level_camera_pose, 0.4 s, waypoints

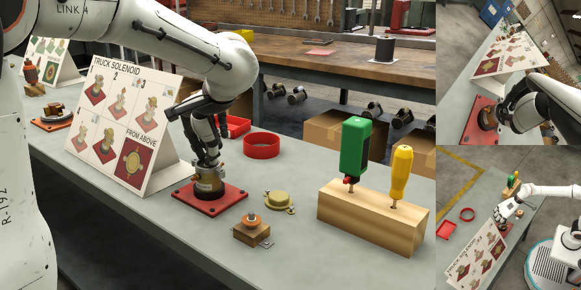R -39 390 802, 13 97 19, -48 -11 87, 17, tips 21 48 176, 30 86 177, 5 87 178, -18 88 173, -39 91 155. Base. Camera 499, -2 42 91, 100 4 0
R490597451513597519452489587017t500500500i500500500m500500500r500500500l500500500 B500500500

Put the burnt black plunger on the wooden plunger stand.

R490598450513597519452489587009t500504501i500496501m500494500r500495500l500495500
